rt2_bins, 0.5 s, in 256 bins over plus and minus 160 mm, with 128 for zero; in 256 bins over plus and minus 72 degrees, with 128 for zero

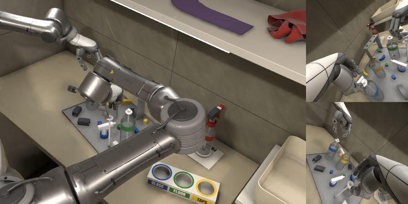R 542 116 208, 10 5 -99, 89 44 11, 32, tips 15 27 134, 26 74 135, 7 74 135, -11 43 71. L 619 367 228, 5 -6 -100, -86 50 -8, 26, tips 15 -30 134, 25 -72 136, 7 -72 135, -11 -44 71. Base. Camera 29 -606 976, 55 55 -63, 76 -65 10

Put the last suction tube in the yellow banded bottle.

0 129 128 110 128 128 128 178 128 128 128 128 128 128 128 128 128 128 128 128 128 128 128 128 128 128 191 128 128 128 128 128 128 128 128 128 128 128 128 128 128 128
